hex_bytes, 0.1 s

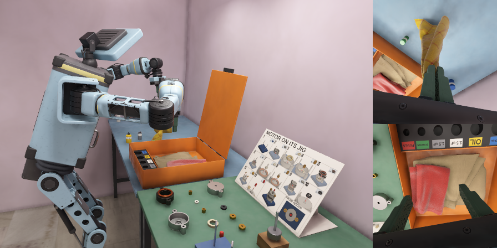R -63 382 1250, 0 100 0, -52 0 85, 81. L -163 309 1723, 14 98 -10, 63 -1 78, 3. Base. Camera 642, 1 28 96, 100 -5 0

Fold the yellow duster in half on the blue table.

8008008008008008004367E081976C7EB7CD796F5C800800800
